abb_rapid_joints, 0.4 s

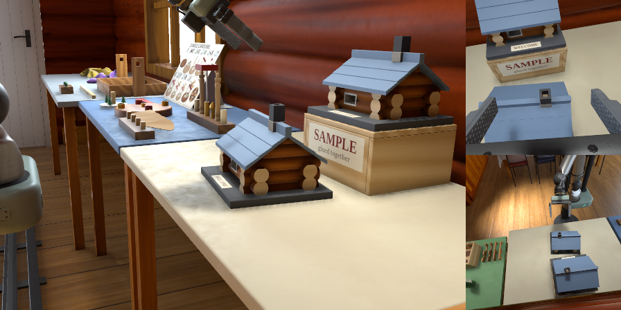R joints -19 -1 -57 115 -130 -29 -68, 506 -256 299, 76 -11 -64, -13 -99 1, 110. Torso joints 386. Base. Camera 116 -1075 317, 40 88 -25, 91 -41 1
MoveAbsJ [-19.4,-1.2,-56.8,115.3,-129.8,-28.6,-68.0], vmax, fine, tool0;
g_MoveTo 109.8;
Set_torso [386.4];
Set_base [0.0,0.0,0.0];

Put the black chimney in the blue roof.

Stop;
